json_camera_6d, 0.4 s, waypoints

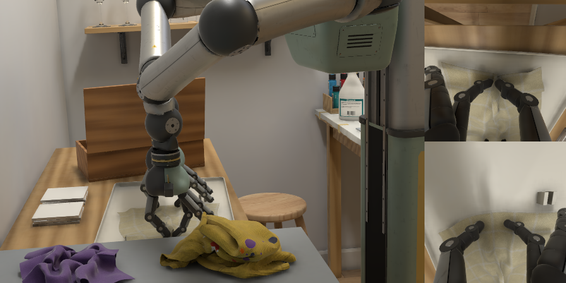R -108 145 1631, 3 94 33, 100 -5 5, 35, tips 0 -29 146, 23 103 129, 0 23 146, -23 103 129. L -89 190 1424, 4 98 21, -100 5 -2, 1, tips 0 8 144, 23 -97 134, 0 -10 146, -23 -102 130. Base. Camera 511, -5 -98 -22
{"right": {"position": [-0.108, 0.145, 1.631], "rotation": [-0.058, -0.325, 0.944, 0.998, -0.048, 0.045], "gripper": 0.035, "thumb": [0.000, -0.029, 0.146], "index": [0.023, 0.103, 0.129], "middle": [0.000, 0.023, 0.146], "ring": [-0.023, 0.103, 0.129]}, "left": {"position": [-0.089, 0.190, 1.424], "rotation": [0.030, 0.212, -0.977, -0.999, 0.048, -0.020], "gripper": 0.001, "thumb": [0.000, 0.008, 0.144], "index": [0.023, -0.097, 0.134], "middle": [0.000, -0.010, 0.146], "ring": [-0.023, -0.102, 0.130]}, "base": [0.000, 0.000, 0.000]}

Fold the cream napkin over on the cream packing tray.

{"right": {"position": [-0.108, 0.148, 1.633], "rotation": [-0.058, -0.327, 0.943, 0.998, -0.054, 0.043], "gripper": 0.023, "thumb": [0.000, -0.015, 0.144], "index": [0.023, 0.103, 0.129], "middle": [0.000, 0.025, 0.147], "ring": [-0.023, 0.102, 0.129]}, "left": {"position": [-0.089, 0.179, 1.421], "rotation": [0.029, 0.213, -0.977, -0.999, 0.051, -0.018], "gripper": 0.000, "thumb": [0.000, 0.006, 0.144], "index": [0.023, -0.101, 0.131], "middle": [0.000, -0.004, 0.144], "ring": [-0.023, -0.104, 0.128]}, "base": [0.000, 0.000, 0.000]}
